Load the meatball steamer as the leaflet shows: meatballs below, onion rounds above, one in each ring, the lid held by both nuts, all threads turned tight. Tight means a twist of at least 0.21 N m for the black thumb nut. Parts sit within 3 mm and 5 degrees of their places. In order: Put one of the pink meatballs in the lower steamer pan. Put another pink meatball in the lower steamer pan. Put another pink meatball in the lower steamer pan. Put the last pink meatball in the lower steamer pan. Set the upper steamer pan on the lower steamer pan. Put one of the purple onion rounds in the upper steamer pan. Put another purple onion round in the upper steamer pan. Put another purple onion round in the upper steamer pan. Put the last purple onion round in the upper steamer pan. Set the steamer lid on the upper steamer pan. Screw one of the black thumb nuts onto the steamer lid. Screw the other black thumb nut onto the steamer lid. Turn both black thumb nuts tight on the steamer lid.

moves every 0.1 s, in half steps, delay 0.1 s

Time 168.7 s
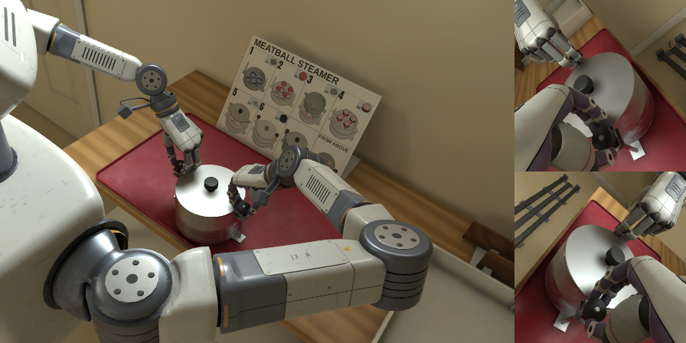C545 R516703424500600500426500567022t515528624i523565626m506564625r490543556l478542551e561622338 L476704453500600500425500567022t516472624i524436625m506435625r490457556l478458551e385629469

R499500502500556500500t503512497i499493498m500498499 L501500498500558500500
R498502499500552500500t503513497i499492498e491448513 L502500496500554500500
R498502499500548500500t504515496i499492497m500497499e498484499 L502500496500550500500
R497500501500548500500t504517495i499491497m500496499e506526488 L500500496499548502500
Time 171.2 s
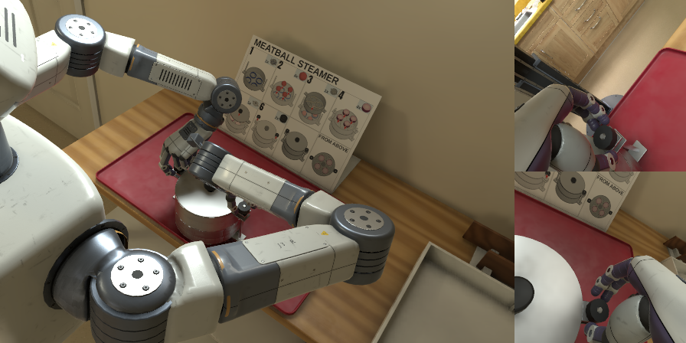C545 R516704424500600500572500570036t514522624i524573626m506573625r490542558l478541552e556635350 L476704453500600500572500570036t516479624i524427625m507428625r490457558l478460553e421632462

R501498498500386500500m500499500l501498506 L499500502500386500500r500501504l501502504e423508528
R503498499500390500500t501500500m500499500r500498503 L498500504500390500500r500500503l501502503
R502500501500398500500r500498504l501499504 L498498504500398500500r500500502
R502500501500414500500e504436484 L496498503500414500500r500500502l500500502e418498516
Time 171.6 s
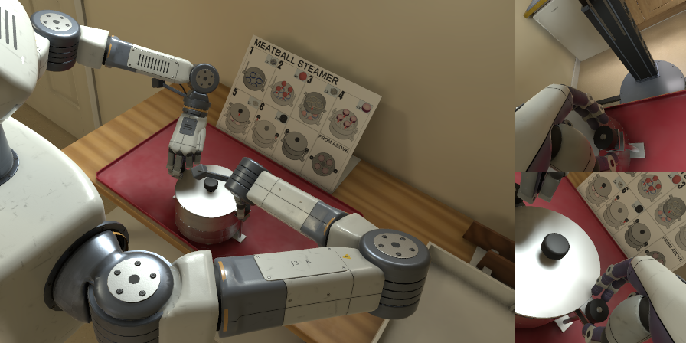C545 R516704424500600499504501600036t515522624i524573626m506573625r490540563l479539558e561628336 L476703453499600500504500600037t515479624i524427625m507428625r490459563l479462557e405634467

R504498502502432501500r500500502 L497500501500430500500
R504496502502444501500 L499500502501442498500r500501501
R504500500500448500500i500499500r500501501 L497502501501448498500r500501501l500499501e450492506
R504500502500448500500r500501501e497496510 L500500500499450497500
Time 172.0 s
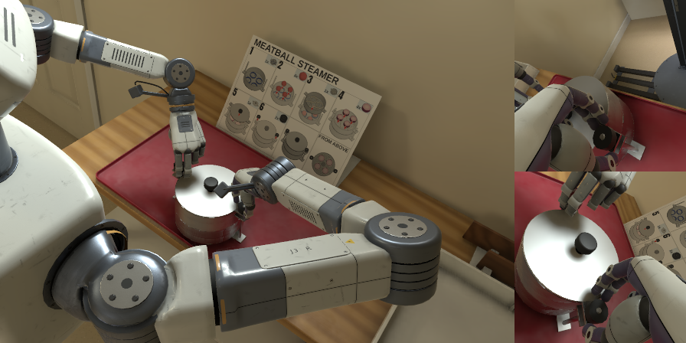C545 R516703424500600500461501592036t515521624i524573626m506573625r490540565l479539560e560617338 L476703453500600500461500592037t515479624i524427625m507428625r490459565l478462559e393632468

R504500502500446500500 L500500500498446499500r500500501
R500500500500444500500 L500498500500444500500r500500501
R500500500500442500500 L497500501500442500500
R500500500499440502500e498530508 L498500499501442498500e462472500
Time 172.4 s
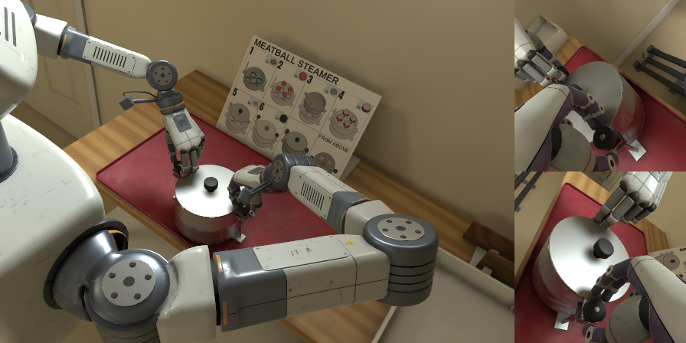C545 R516703424501600500430501571036t515521624i524572626m506573625r490540566l479539560e561624338 L476703453500600500429500570037t515479624i524427625m507428625r490459566l478461559e384630469

R499500502501440503500e494542521 L499500502500442500500
R499500502500440500500 L500498500500442500500e487444498
R500502500500442500500e488526537 L500500500500442500500
R500500500500442500500 L500500500500444500500e509432496
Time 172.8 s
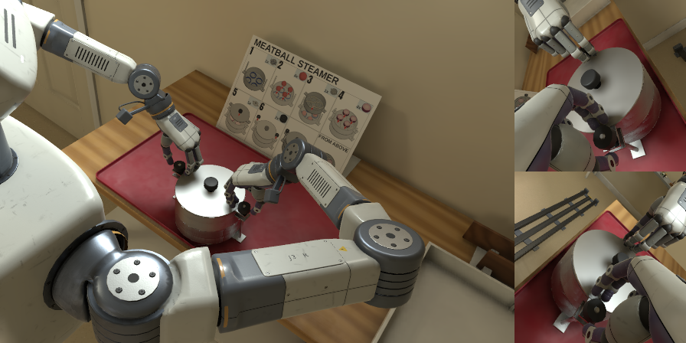C545 R516703424500600500405500531036t515521624i524572626m506573625r490540566l479539560e559631344 L476703453500600500405500531037t515479624i524427625m507428625r490460566l478461559e381619468

R500498500500448500500 L500498500500448500500e509450496
R498502499500452500500 L499500497500452500500e494490499
R500500500500454500500 L499500497500452500500e481528502
R499500502499454497500 L500500500500452500500e471556503
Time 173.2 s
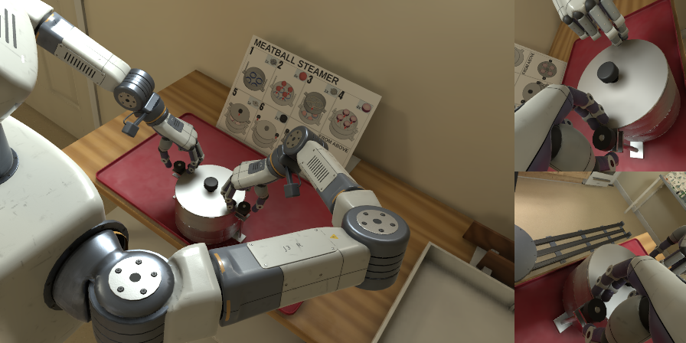C545 R516703424499600500400499502036t515521624i524572626m506573625r490540566l479539560e556632351 L475703453499600500400499502037t515479624i524427625m507428625r490460566l478461559e380616468

R499502502499446497500 L501500503500444500500e474576502
R500502500498424499500 L501502503502424501500
R502500501500402500500 L501500503502400501500e513584500
R500500500500390500500 L502498501501388498500
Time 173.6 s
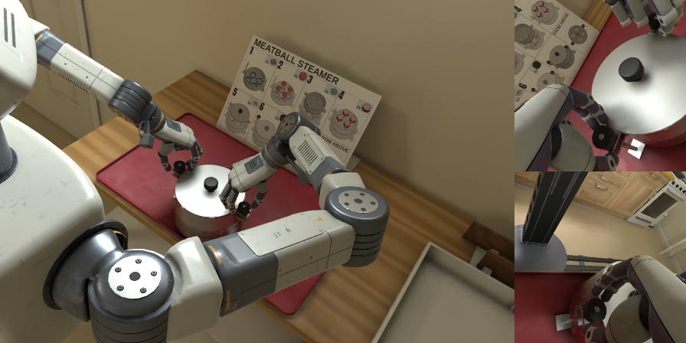C545 R516703424500600500412500452036t515521624i524572626m506573625r490540566l479539560e550634363 L475703453499600499412499453037t515479624i524427625m507428625r490460566l478461559e378631468

R500500500499394497500e449494573 L502500501501392498500
R500500500499434497500 L503498499503432499500
R502500501498474499500 L501500498
hold
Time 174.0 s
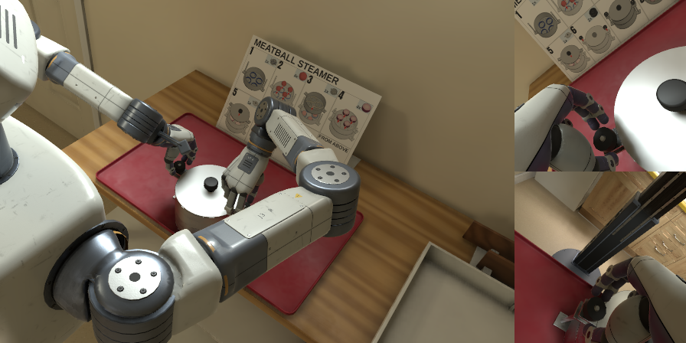C545 R516703424499600500446500416036t515521624i524572626m506573625r490540566l479539560e543633372 L476703453501600500446500416037t515479624i524427625m507428625r490460566l478461559e387639468

hold
R500500500501502498500i500498500m500499500 Li500501500
R500500500t500511500i500488500m500488500 L500502500t500489500i500512500m500511500
hold
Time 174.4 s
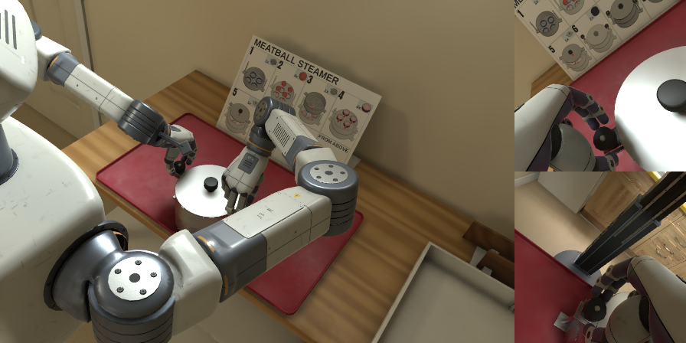C545 R516703424500600500445500416031t515523624i524568626m506570626r490540566l479539560e543633372 L475703453500600500446500416032t515477624i524430626m507430625r490460566l478461559e388638468

R501500498500502500500t500510500i499493500m500494500 L501502498t500492500i500505500m500507500
Rt501505498i499495498m500497498 L502502501500502500500t501493498i499501499m499499499r500500499
Rt502519494i498489496m500492496r500500498l500501498 Lt502480493i498508496m499506496r500500497l501500498
Rt504529489i497484494m499486494r500500497l501500497 Lt504469487i498514494m499512493
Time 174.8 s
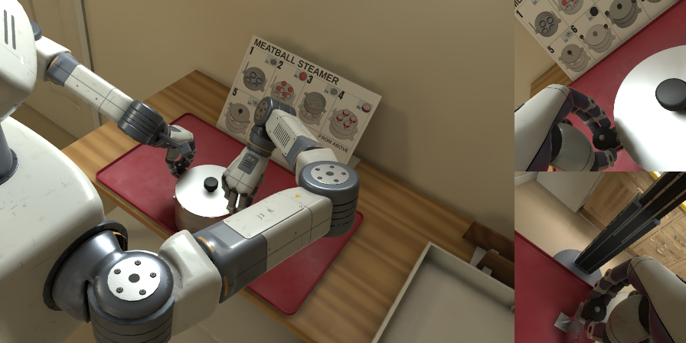C545 R516703424500600500445500417022t515527624i524564626m506564625r490540565l479539559e543633372 L475704453500600500445500417023t515472624i523435625m506435625r490459565l479461559e388639468

R500500500500502500500t504531488i497484494m499486494r500500497l501500497 L502500501500502500500r500500497l501499497
R500500500500510500500i497483494r500500497l501500497 L500500500500510500500t503468487i498517494m500515494r500500497
R500500500500548500500r500500497e521500472 L500500500500546500500l501500498e463480501
R500500500500588500500t504523492i498486495m500490495r500500497l500500498 L500500500500584500500t502472489i498516495m500514495r500500497l500500498
